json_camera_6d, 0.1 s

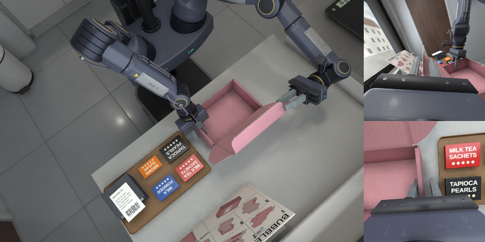R 71 53 1063, 36 60 71, -78 61 -13, 28. L 317 -53 863, -84 49 -23, -47 -46 75, 23. Base. Camera 1051, -14 -36 -92
{"right": {"position": [0.071, 0.053, 1.063], "rotation": [0.513, 0.508, -0.692, -0.779, 0.614, -0.127], "gripper": 0.028}, "left": {"position": [0.317, -0.053, 0.863], "rotation": [-0.263, -0.740, -0.619, -0.471, -0.461, 0.752], "gripper": 0.023}, "base": [0.000, 0.000, 0.000]}

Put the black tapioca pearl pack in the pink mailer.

{"right": {"position": [0.063, 0.034, 1.017], "rotation": [0.505, 0.507, -0.698, -0.785, 0.607, -0.127], "gripper": 0.028}, "left": {"position": [0.344, -0.070, 0.868], "rotation": [-0.319, -0.732, -0.602, -0.443, -0.447, 0.777], "gripper": 0.044}, "base": [0.000, 0.000, 0.000]}
